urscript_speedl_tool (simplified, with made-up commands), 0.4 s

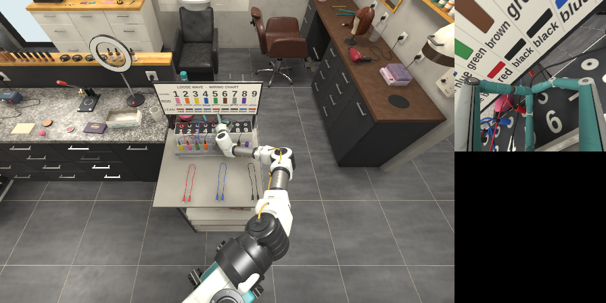R -46 1014 901, -9 41 91, 29 88 -37, 0, tips 0 -1 166, 7 4 167, -6 2 166. Base. Head -42 57. Camera 2043, 0 85 53, 100 0 0

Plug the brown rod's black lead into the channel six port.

speedl(in_tool([0.003, -0.005, -0.002, 0.00, 0.00, 0.00]), a=5)
rq_move(255)
set_thumb([0.000, -0.051, 0.018])
set_index([0.040, 0.023, 0.022])
set_middle([-0.038, 0.023, 0.020])
set_base([0.000, 0.000, 0.000])
set_head([0.00, 0.00])
